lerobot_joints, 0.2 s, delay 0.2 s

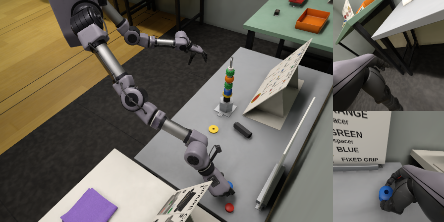R joints 22 43 34 29 -30 61, 453 -774 741, 41 13 -90, 19 -98 -5, 21, tips 14 20 124, 22 67 126, 5 43 71, -11 40 63, -27 38 56. L joints 24 -10 52 -15 -40 10, 613 171 668, 0 0 -100, -100 0 0, 96, tips 15 12 123, 26 -105 124, 5 -106 125, -16 -106 122, -40 -102 103. Torso joints 429. Base. Camera 194 -1187 1705, 8 68 -73, 97 -21 -8
{"right_j1.pos": 22.1, "right_j2.pos": 43.4, "right_j3.pos": 33.8, "right_j4.pos": 28.6, "right_j5.pos": -29.6, "right_j6.pos": 60.6, "right_grip.pos": 21, "right_thumb_x.pos": 14.4, "right_thumb_y.pos": 19.8, "right_thumb_z.pos": 124.2, "right_index_x.pos": 22.3, "right_index_y.pos": 67.1, "right_index_z.pos": 125.6, "right_middle_x.pos": 5.0, "right_middle_y.pos": 43.5, "right_middle_z.pos": 70.6, "right_ring_x.pos": -11.4, "right_ring_y.pos": 40.2, "right_ring_z.pos": 62.7, "right_little_x.pos": -27.2, "right_little_y.pos": 38.0, "right_little_z.pos": 56.5, "left_j1.pos": 24.5, "left_j2.pos": -10.1, "left_j3.pos": 51.9, "left_j4.pos": -15.5, "left_j5.pos": -40.2, "left_j6.pos": 9.7, "left_grip.pos": 100, "left_thumb_x.pos": 15.0, "left_thumb_y.pos": 12.0, "left_thumb_z.pos": 123.1, "left_index_x.pos": 25.9, "left_index_y.pos": -105.4, "left_index_z.pos": 124.4, "left_middle_x.pos": 5.0, "left_middle_y.pos": -106.2, "left_middle_z.pos": 125.3, "left_ring_x.pos": -16.1, "left_ring_y.pos": -106.3, "left_ring_z.pos": 121.7, "left_little_x.pos": -39.7, "left_little_y.pos": -102.0, "left_little_z.pos": 103.2, "t1.pos": 429.2, "forward.pos": 0.0, "left.pos": 0.0, "turn_left.pos": 0.0}

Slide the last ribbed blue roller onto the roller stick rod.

{"right_j1.pos": 12.5, "right_j2.pos": 47.8, "right_j3.pos": 50.9, "right_j4.pos": 30.0, "right_j5.pos": -37.3, "right_j6.pos": 67.8, "right_grip.pos": 6, "right_thumb_x.pos": 17.0, "right_thumb_y.pos": 35.0, "right_thumb_z.pos": 121.1, "right_index_x.pos": 21.3, "right_index_y.pos": 52.5, "right_index_z.pos": 121.8, "right_middle_x.pos": 5.0, "right_middle_y.pos": 43.5, "right_middle_z.pos": 65.5, "right_ring_x.pos": -11.4, "right_ring_y.pos": 40.2, "right_ring_z.pos": 58.5, "right_little_x.pos": -27.2, "right_little_y.pos": 38.0, "right_little_z.pos": 53.4, "left_j1.pos": 24.5, "left_j2.pos": -10.1, "left_j3.pos": 51.9, "left_j4.pos": -15.5, "left_j5.pos": -40.2, "left_j6.pos": 9.7, "left_grip.pos": 100, "left_thumb_x.pos": 15.0, "left_thumb_y.pos": 12.0, "left_thumb_z.pos": 123.1, "left_index_x.pos": 25.9, "left_index_y.pos": -105.4, "left_index_z.pos": 124.4, "left_middle_x.pos": 5.0, "left_middle_y.pos": -106.2, "left_middle_z.pos": 125.3, "left_ring_x.pos": -16.1, "left_ring_y.pos": -106.3, "left_ring_z.pos": 121.7, "left_little_x.pos": -39.7, "left_little_y.pos": -102.0, "left_little_z.pos": 103.2, "t1.pos": 429.2, "forward.pos": 0.0, "left.pos": 0.0, "turn_left.pos": 0.0}
